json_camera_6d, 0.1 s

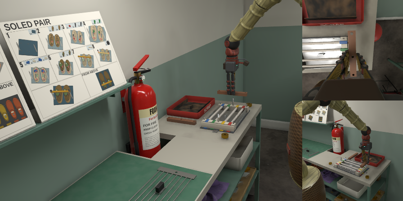R 470 -59 1697, 9 94 34, 52 -34 79, 24. Base. Camera 645, -9 -94 -32
{"arm": {"position": [0.470, -0.059, 1.697], "rotation": [-0.851, -0.102, 0.515, 0.517, -0.338, 0.787], "gripper": 0.024}, "base": [0.000, 0.000, 0.000]}

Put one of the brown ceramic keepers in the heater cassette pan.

{"arm": {"position": [0.466, -0.050, 1.661], "rotation": [-0.850, -0.096, 0.518, 0.518, -0.329, 0.790], "gripper": 0.000}, "base": [0.000, 0.000, 0.000]}
